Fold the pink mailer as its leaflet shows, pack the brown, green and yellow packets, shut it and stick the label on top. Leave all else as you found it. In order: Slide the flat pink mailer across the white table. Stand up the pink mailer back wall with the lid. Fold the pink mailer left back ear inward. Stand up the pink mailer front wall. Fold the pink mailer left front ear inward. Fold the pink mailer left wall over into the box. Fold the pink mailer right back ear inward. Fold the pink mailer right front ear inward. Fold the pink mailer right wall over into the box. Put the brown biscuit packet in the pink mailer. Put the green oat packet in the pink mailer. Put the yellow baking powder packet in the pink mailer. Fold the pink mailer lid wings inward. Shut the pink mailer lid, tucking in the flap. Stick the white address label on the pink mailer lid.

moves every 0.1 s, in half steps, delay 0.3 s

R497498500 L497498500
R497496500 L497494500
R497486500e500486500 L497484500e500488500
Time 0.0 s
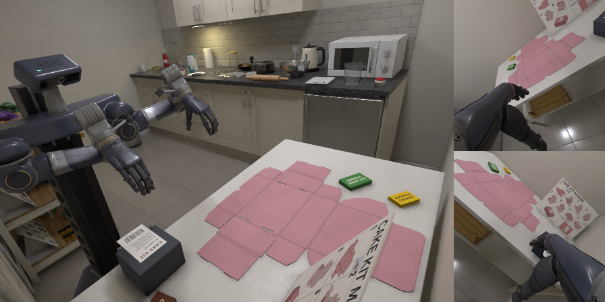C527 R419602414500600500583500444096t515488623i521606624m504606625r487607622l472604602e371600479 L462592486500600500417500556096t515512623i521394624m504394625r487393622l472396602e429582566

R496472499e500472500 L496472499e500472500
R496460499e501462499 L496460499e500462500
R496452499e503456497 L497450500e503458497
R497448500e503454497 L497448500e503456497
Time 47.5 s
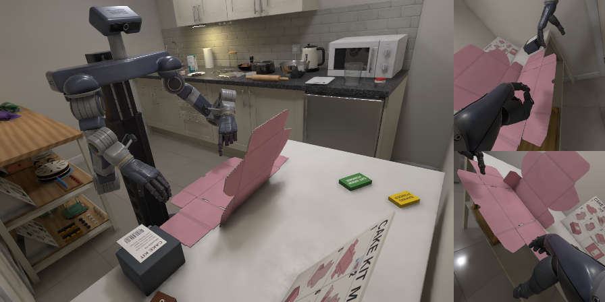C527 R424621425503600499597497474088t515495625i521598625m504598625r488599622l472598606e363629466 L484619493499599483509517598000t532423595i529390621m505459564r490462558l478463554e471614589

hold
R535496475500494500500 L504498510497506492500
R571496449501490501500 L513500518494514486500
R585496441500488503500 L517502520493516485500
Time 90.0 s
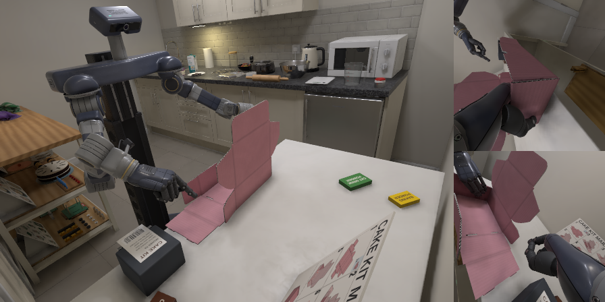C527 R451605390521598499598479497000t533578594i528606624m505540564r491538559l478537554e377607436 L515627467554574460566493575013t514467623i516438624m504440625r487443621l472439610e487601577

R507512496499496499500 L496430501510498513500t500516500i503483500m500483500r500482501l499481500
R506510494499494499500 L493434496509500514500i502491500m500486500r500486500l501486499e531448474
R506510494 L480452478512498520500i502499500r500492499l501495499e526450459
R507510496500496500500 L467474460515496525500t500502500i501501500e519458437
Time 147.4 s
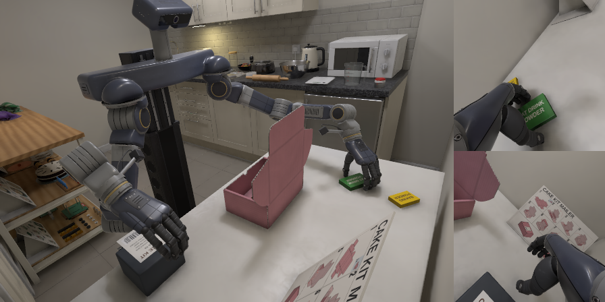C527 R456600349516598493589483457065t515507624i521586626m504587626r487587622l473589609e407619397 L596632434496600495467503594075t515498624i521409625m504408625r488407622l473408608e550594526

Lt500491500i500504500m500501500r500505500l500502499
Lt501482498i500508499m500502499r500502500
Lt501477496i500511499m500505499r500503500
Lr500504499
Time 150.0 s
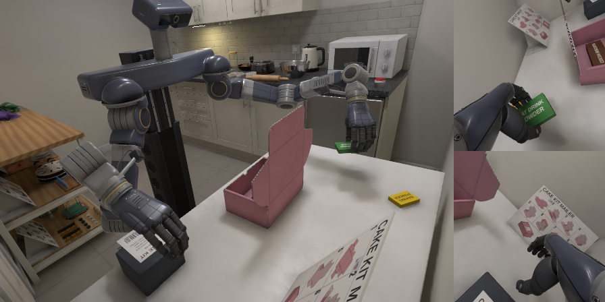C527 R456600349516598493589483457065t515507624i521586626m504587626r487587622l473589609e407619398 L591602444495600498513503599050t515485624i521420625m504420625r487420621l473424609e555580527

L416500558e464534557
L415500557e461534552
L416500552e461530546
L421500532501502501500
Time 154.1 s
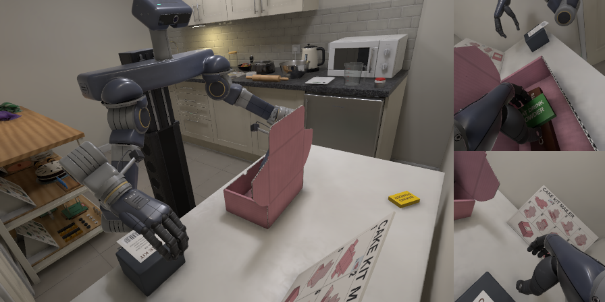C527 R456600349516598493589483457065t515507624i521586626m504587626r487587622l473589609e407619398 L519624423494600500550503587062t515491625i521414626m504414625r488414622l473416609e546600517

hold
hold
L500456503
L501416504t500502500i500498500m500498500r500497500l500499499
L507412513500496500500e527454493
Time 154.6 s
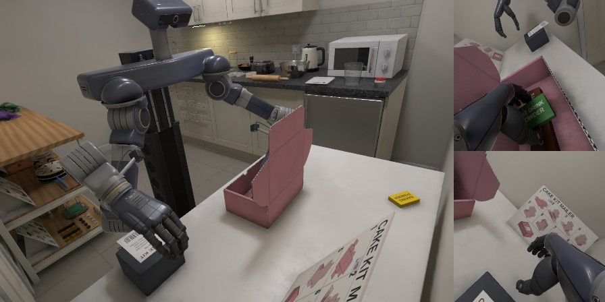C527 R456600349516598493589483457065t515507624i521586626m504587626r487587622l473589609e407619397 L519624423494600500550503587069t515496625i521412626m504411625r488411621l472409608e546600517

L516426527499490499500r500498500e521462512
L533448549496480499500l500499500e508486547
L548468569494470500500e496508576
L555478578494466500500e484518588
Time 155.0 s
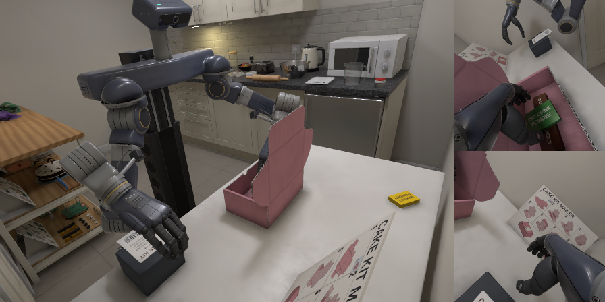C527 R456600349516598493589483457065t515507624i521586626m504587626r487587622l473589609e407619397 L520611424494600500549503587072t515497625i521410626m504410625r488409622l473408608e550593515

L556480580493466499500e477518587
L555480578493466499500e472516584
L555480578496466499500
L555480578496466499500
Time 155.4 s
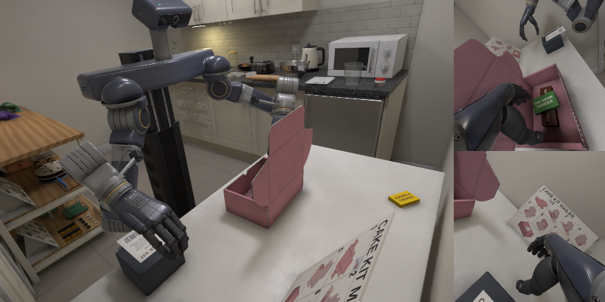C527 R456600349516598493589483457065t515507624i521586626m504587626r487587622l473589609e407619397 L531601440496600493527508596073t515497625i521410626m504410625r488409622l472407608e548594535

L555482578494466497500
L555482576494466497500
L556482571496466499500e464506549
L559484551496470499500t500499500e477498536
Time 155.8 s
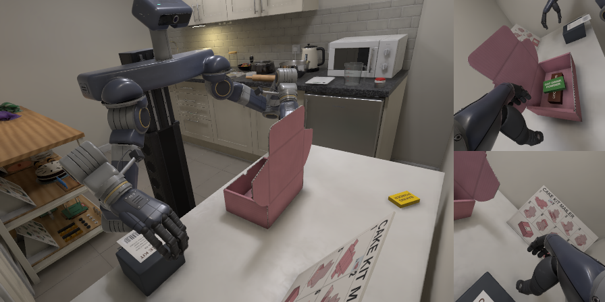C527 R456600349516598493589483457065t515507624i521586626m504587626r487587622l473589609e407619397 L542598455499599488504512599073t515497625i521410626m504410625r488409622l472407608e542597547

L561490526497476497500e493494516
L566498495501486493500e518486493
L570502468504496490500e535478475
L571504449504500490500e543474461
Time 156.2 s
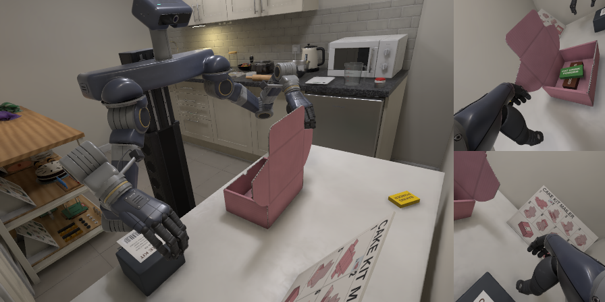C527 R456600349516598493589483457065t515507624i521586626m504587626r487587622l473589609e407619398 L555594469504599484479516596073t515497625i521410626m504410625r488409622l472407608e534599558

L573506442504500490500e543472455
L573508439504500490500e542472451
L573508439504500490500e539472448
L573508439504500487500e536474446
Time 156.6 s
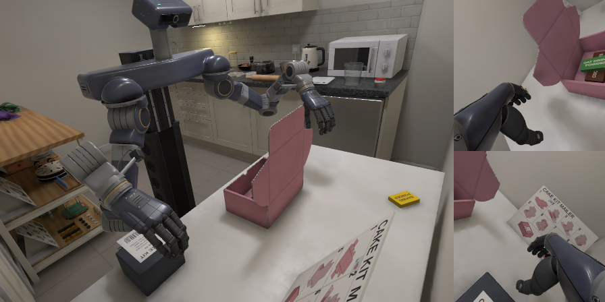C527 R456600349516598493589483457065t515507624i521586626m504587626r487587622l473589609e407619397 L572594464510599486473516595072t515497625i521410626m504410625r488409622l472407608e540595553

L573508439504500487500e532474444
L573508439504500490500e529472439
L573506439504500490500e526470436
L573506439503500489500e522472432
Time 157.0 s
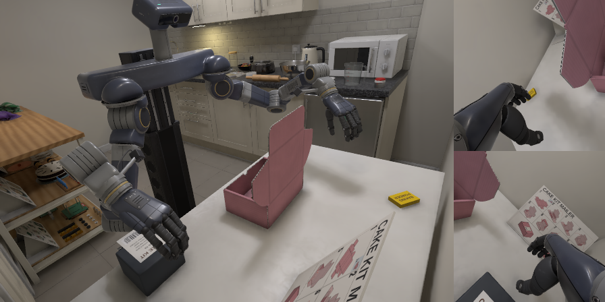C527 R456600349516598493589483457065t515507624i521586626m504587626r487587622l473589609e407619398 L589596450517598490474514596072t515497625i521410626m504410625r488409622l472407608e549588542

L573508439503500489500e517470428
L573508439503500489500e514466422
L568508438504498487500e507466421
L550510437505498486500
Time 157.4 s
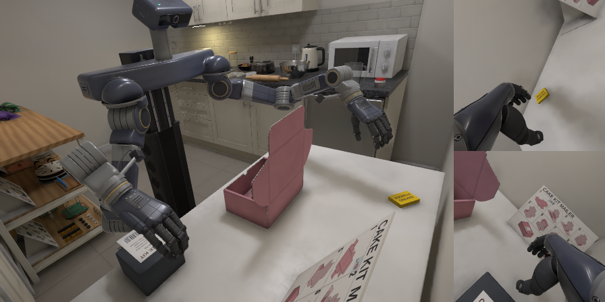C527 R456600349516598493589483457065t515507624i521586626m504587626r487587622l473589609e407619397 L606598437523597493475513596072t515497625i521410626m504410625r488409622l472407608e555581528

L527512435507500484500
L492516431508500480500
L464522431511500474500
L455534440510500476500
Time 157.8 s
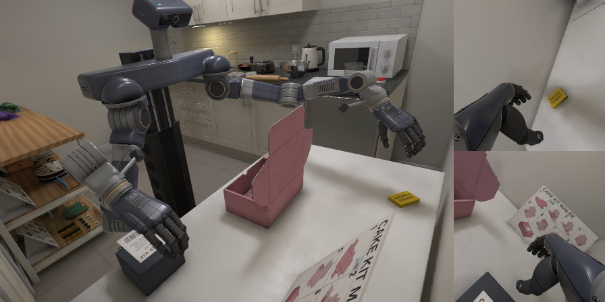C527 R456600349516598493589483457065t515507624i521586626m504587626r487587622l473589609e407619398 L621600423531595497475511596072t515497625i521410626m504410625r488409622l472407608e557574511

L464544454507500482500
L481560476504500490500
L497564494e491522492
L503542503
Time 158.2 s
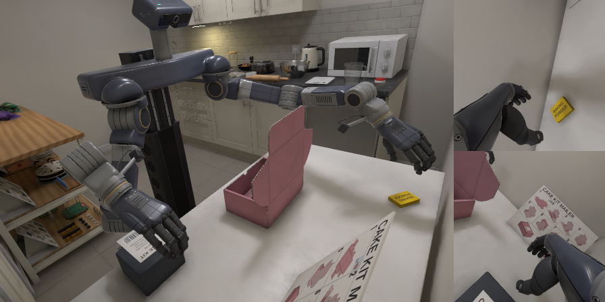C527 R456600349516598493589483457065t515507624i521586626m504587626r487587622l473589609e407619397 L617605409546589504476507597072t515497625i521410626m504410625r488409622l472407608e555574501

hold
hold
hold
hold
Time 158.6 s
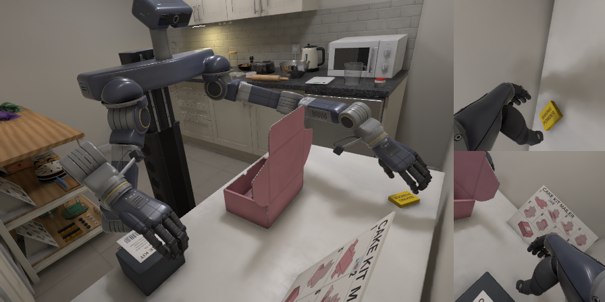C527 R456600349516598493589483457065t515507624i521586626m504587626r487587622l473589609e407619398 L616617406549587506477506597072t515497625i521410626m504410625r488409622l472407608e553579499

hold
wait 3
L506520503500494500500
L514542503500488500500
L518552501500486500500
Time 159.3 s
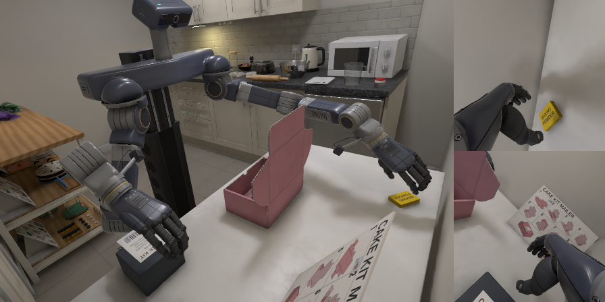C527 R456600349516598493589483457065t515507624i521586626m504587626r487587622l473589609e407619398 L616617406550587506477506597072t515497625i521410626m504410625r488409622l472407608e553579499

L517550503499488499500
L513540504
L509528506
L503514506
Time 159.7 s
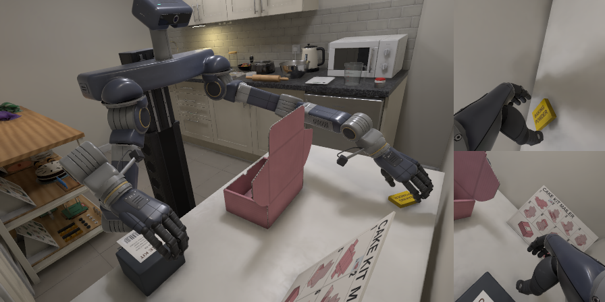C527 R456600349516598493589483457065t515507624i521586626m504587626r487587622l473589609e407619398 L619626406549587510469506595072t515497625i521410626m504410625r488409622l472407608e551581495

L500504503
Lt501496500i500503500m500504500r500504500l500507501
Lt501489500i500511500m500512500r500512500l500515501
L500500503500500500500t501488500i500511500m500512500r500512500l500514501
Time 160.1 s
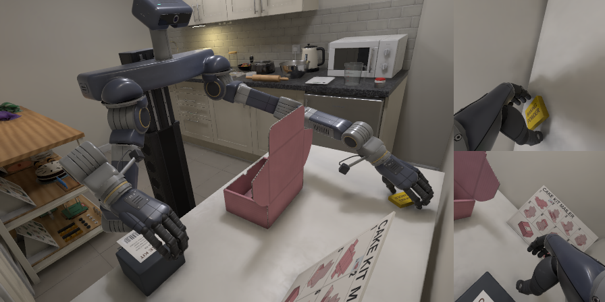C527 R456600349516598493589483457065t515507624i521586626m504587626r487587622l473589609e407619398 L621632406549586511467507594072t514497624i521410626m504410625r488409622l472407608e550583493

L499500501t501489500i500511500m500512500r500512500l500510500
Lt501490500i500510500m500505500r500505500
Lt501491500i500506500m500505500r500505500
Lt501501500i500504500m500504500r500504500
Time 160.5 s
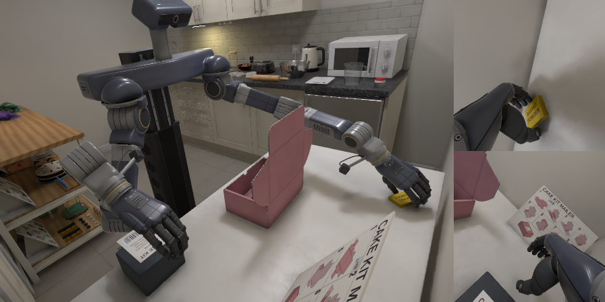C527 R456600349516598493589483457065t515507624i521586626m504587626r487587622l473589609e407619398 L621632406549586511467506594052t514488624i521420626m504421625r488420622l472422609e550583493

Lt502494499i500504499m500502499r500506500l500503500
Lt503485497i500509498m500504499
Lt503476495i500511497m500505498r500503500
hold
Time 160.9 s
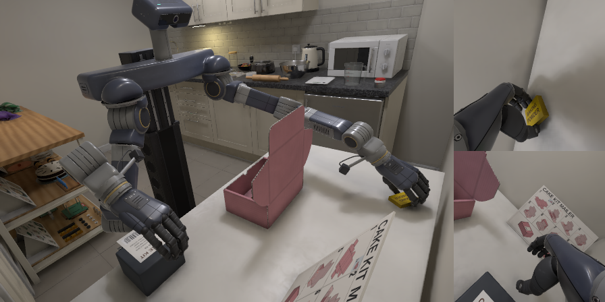C527 R456600349516598493589483457065t515507624i521586626m504587626r487587622l473589609e407619398 L621632406549586511467506594043t514485624i521427626m504426625r488428622l473426609e550583493

Lt502477495i500514497m500508498r500503500l500503500
hold
Li499515497
Lt501485497i499511498m501505499
L497496503t502481496i499513497m501505499
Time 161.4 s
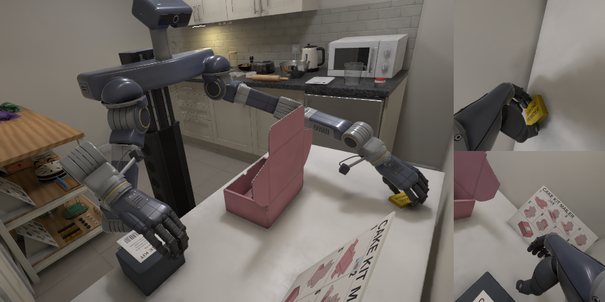C527 R456600349516598493589483457065t515507624i521586626m504587626r487587622l473589609e407619398 L621632406549586511467507594040t514481624i521426625m504427625r488432622l472430609e550583493

L490474502t501485498i500511498m501504500
L486448500
L484426499e513470507
L486416500500498500500t501486498i499511498e513462504
L490416504e511464503
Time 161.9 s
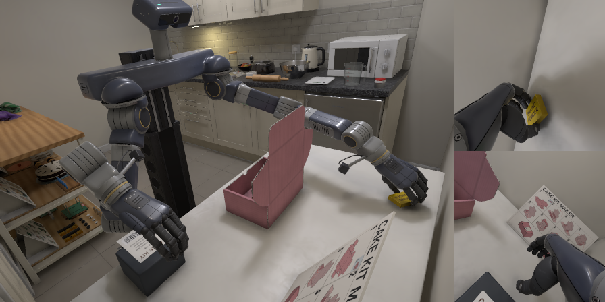C527 R456600349516598493589483457065t515507624i521586626m504587626r487587622l473589609e407619398 L620630406549587511467506594039t514481624i521427625m504428625r488433622l472431609e550583494

L499424513500498500500t501489498i499510498m500503499e511466505
L513442529500496500500i499509498
L530460546500494500500t501490498m500502499
L543476559500494500500
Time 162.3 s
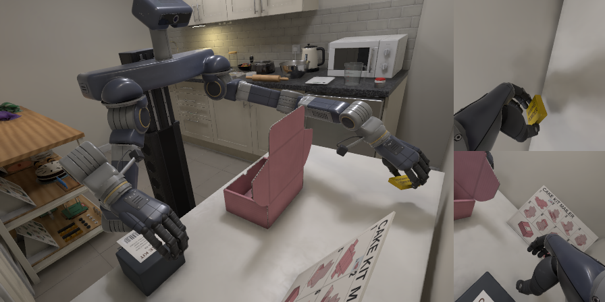C527 R456600349516598493589483457065t515507624i521586626m504587626r487587622l473589609e407619398 L617613406549586511467507594040t514482624i522426626m504428625r488433622l472431609e553576496

L545484563500494500500t502488499
L529492542t502486498m500502500
L509496514500498500500i499510499m500503500
hold
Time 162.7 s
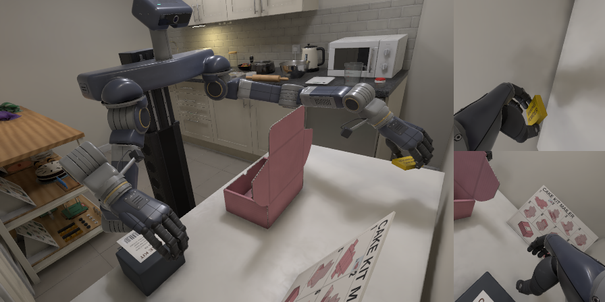C527 R456600349516598493589483457065t515507624i521586626m504587626r487587622l473589609e407619398 L623603415549586513463507593040t514482624i521427625m504428625r488433622l472431609e556572501

L497498500t501487498i499510498
Lt501489498m500502499
Lt501490498i500508498
Lt500492499 B496500500
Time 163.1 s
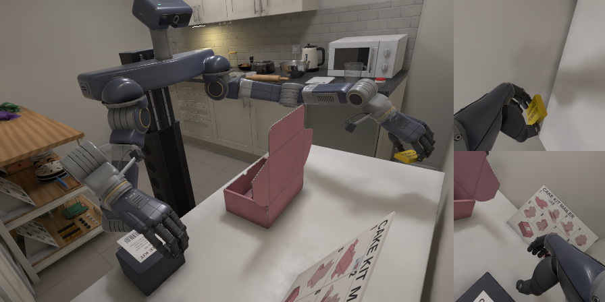C527 R456600349516598493589483457065t515507624i521586626m504587626r487587622l473589609e407619398 L627602420548586514461507592040t514482624i521426626m504428625r488433622l472431609e556572504

Lt501490499 B484500500
Lt501488498i499509498 B468500500
L490490510t501486498 B456500500
Lt501487498 B451500500
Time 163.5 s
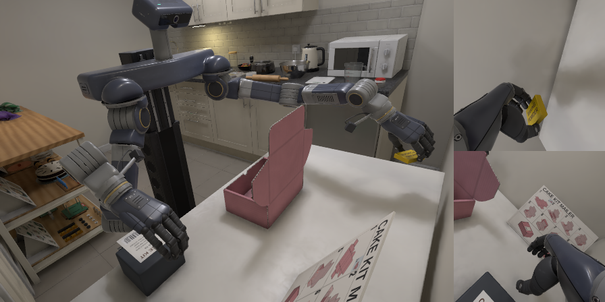C527 R455601349515599493589483457065t515507624i521586626m504587626r487587622l473589609e404619399 L627603420548586514461506592040t514482624i521427626m504428625r488433622l472431609e554572506

Li500510498 B453500500
B463500500
B478500500
hold
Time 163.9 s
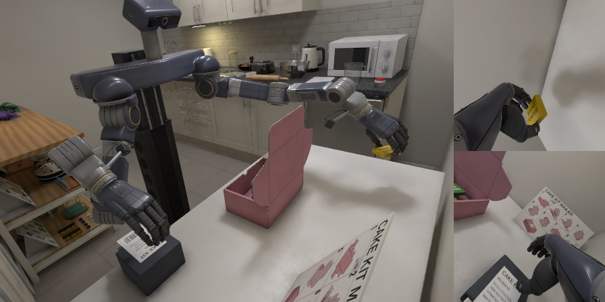C527 R441600361516598492589482457065t515507624i521586626m504587626r487587622l473589609e393619409 L613601432549586514461507592040t514482624i521426625m504428625r488433622l472431609e543572517

hold
hold
hold
hold
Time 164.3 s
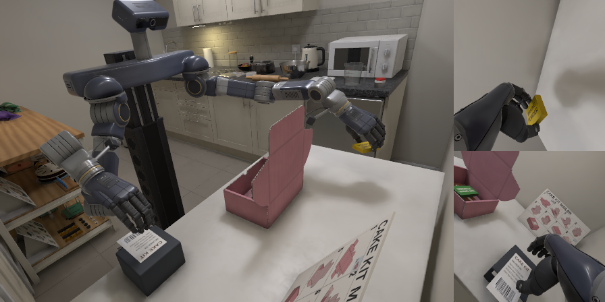C527 R433600368516598492589482457065t515507624i521586626m504587626r487587622l473589609e385619417 L604602439549586514461507592040t514482624i521426626m504428625r488433622l472431609e534572523

hold
hold
hold
hold
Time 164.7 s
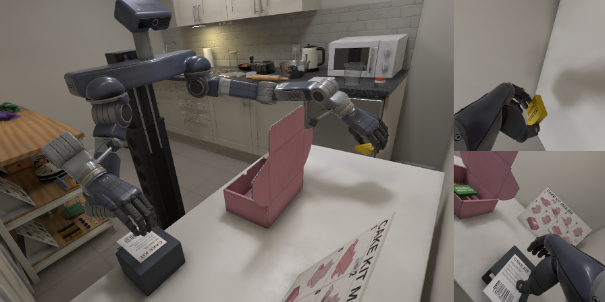C527 R434600368516598493589483457065t515507624i521586626m504587626r487587622l473589609e385619416 L606602438549586514461507592040t514482624i521426626m504428625r488433622l472431609e535572523

hold
L464496529
L433498555
L423500565t500487498m501503500
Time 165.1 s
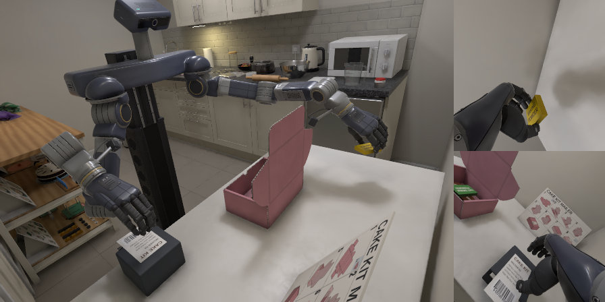C527 R434600368516598493589483457065t515507624i521586626m504587626r487587622l473589609e385619416 L606603438548586514461506592040t514482624i521426626m504428625r488433622l472431609e534572523

L423500562t500485497i499511498e496526574
L422500561t501483497i499512498e493520568
L422500561m500504499e488522561
L422500561e484524560
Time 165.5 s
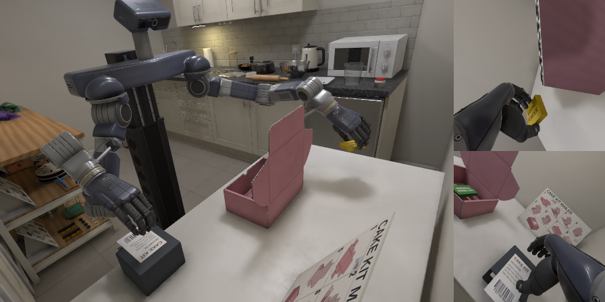C527 R434600368516598493589483457065t515507624i521586626m504587626r487587622l473589609e385619416 L594602448549586514461507592040t514482624i521427626m504428625r488433622l472431609e535578536

L423500559t502485498e482522555
L423500559t502486498i499511498e481520551
L423500556t502487498m500503499e479518544
L424500538t502488498i499509498e485514527
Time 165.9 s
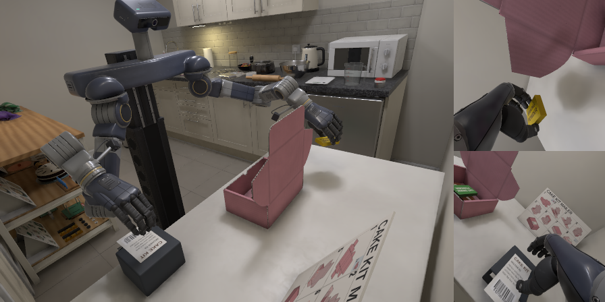C527 R434600368516598493589483457065t515507624i521586626m504587626r487587622l473589609e385619416 L577602461549586514461507592039t513481624i521426626m504427626r488433622l472431609e532583551

L430502515t502489498e494510506
L435504487e505504474
L436504460501498501500t501489498e516498446
L440504439t501486498i500511498e521492420
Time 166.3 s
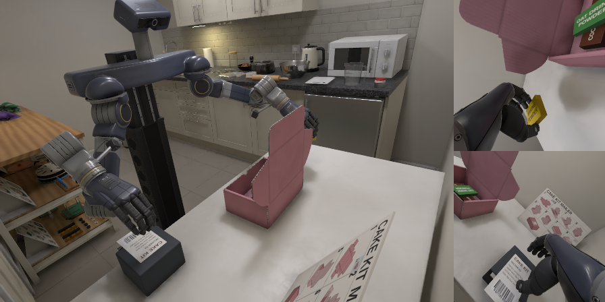C527 R434600368516598493589483457065t515507624i521586626m504587626r487587622l473589609e385619416 L560602472549586514461507592040t514482624i521426626m504428625r488433622l472431609e527588561

L442504427500498500500t501485497e520490408
L444504423500496500500t501487498i500510498e515486401
L444504423t501489498i499509498
L444504423m500502500
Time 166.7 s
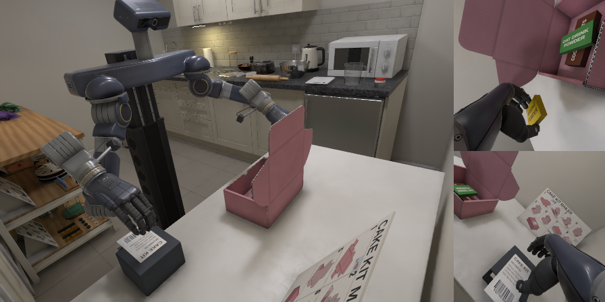C527 R434600368516598493589483457065t515507624i521586626m504587626r487587622l473589609e385619416 L547603464548586515461507592040t514482624i521427626m504428625r488433622l472431609e530588551

L444504423500498500500
L444504423
L445504424e477482408
L445504424497498500500e472482414
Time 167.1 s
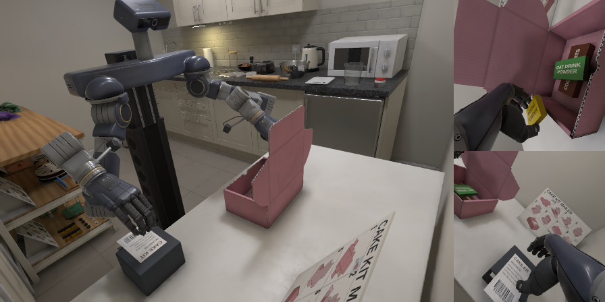C527 R434600368516598493589483457065t515507624i521586626m504587626r487587622l473589609e385619416 L534605446548586516459506591040t514482624i521427626m504428625r488433622l472431609e532585529

L448502430t501487498i500510498e468486421
L467500460t501485498i500511498m501503499e477494452
L490500490500500500500t501487498i500510498m501502499
Lt501489498
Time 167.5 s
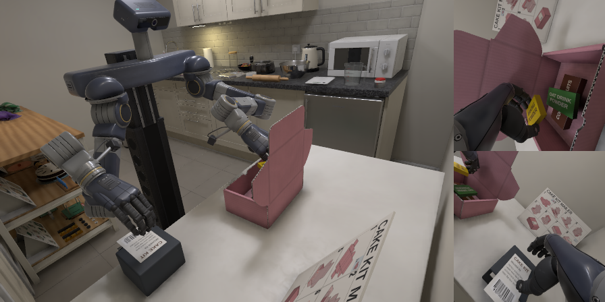C527 R434600368516598493589483457065t515507624i521586626m504587626r487587622l473589609e385619416 L522606428548586517457506590040t514482624i521426626m504428625r488433622l472431609e526582508

Li499509498
hold
Lt502488498
L497512503t502486498i499510498
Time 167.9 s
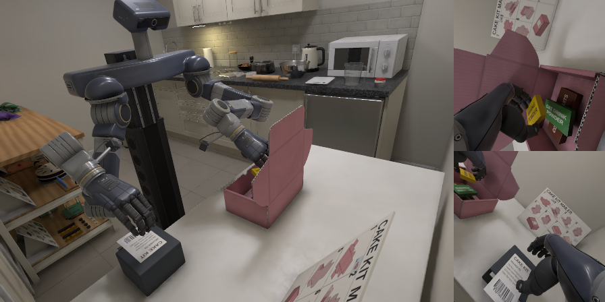C527 R434600368516598493589483457065t515507624i521586626m504587626r487587622l473589609e385619416 L518606423548586517456506590040t514482624i521427626m505428625r488433622l472431609e524581502

L497536506
L499550507m500503500
L500550508
L499542507
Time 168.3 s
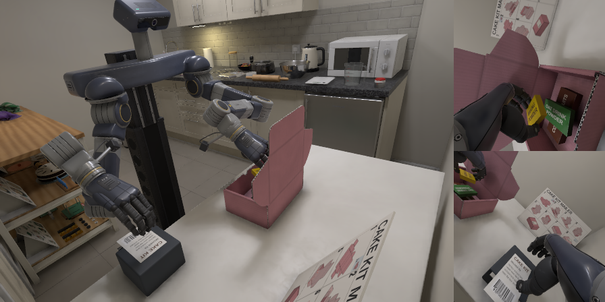C527 R434600368516598493589483457065t515507624i521586626m504587626r487587622l473589609e385619416 L518607423548586517457506590040t514482624i521427625m505428625r488433622l472431609e523582502

L499530504
L500516503t501493499i500505499m500501499
Lt499500500i501500500m500500499
L499502504t500501500i500498500m500498500r500498500l500498500
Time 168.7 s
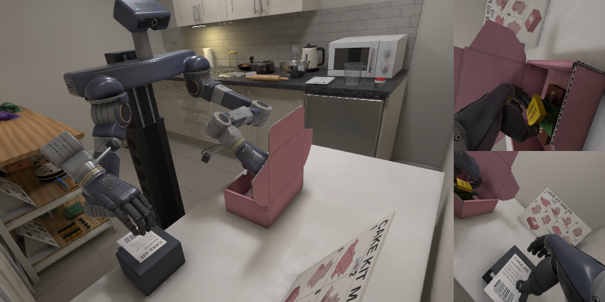C527 R434600368516598493589483457065t515507624i521586626m504587626r487587622l473589609e385619416 L518618424548586517457506590040t514482624i521427625m504428625r488433622l472431609e522588505

Lt500503500i499497500m500497501r500497500l500497500e503494500
Lt500503500i499496500m500496501r500495500l500495500
Lt500507500i500493500m500490501r500488500l500488500
Lt501506500i500493500m500489500r500487500l501488500
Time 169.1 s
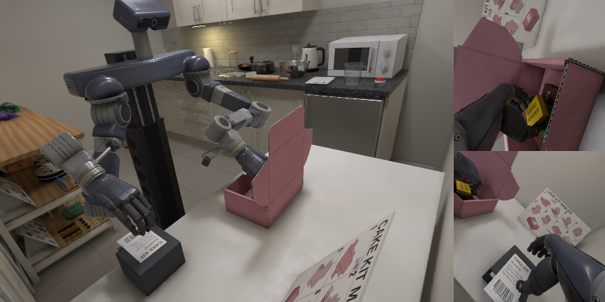C527 R434600368516598493589483457065t515507624i521586626m504587626r487587622l473589609e385619416 L517620424548586517457506590043t514484624i521425626m504427625r488432622l472430609e522589506

Lm500493500r500488500
Lr500494500l500496500
Ll499496500
hold
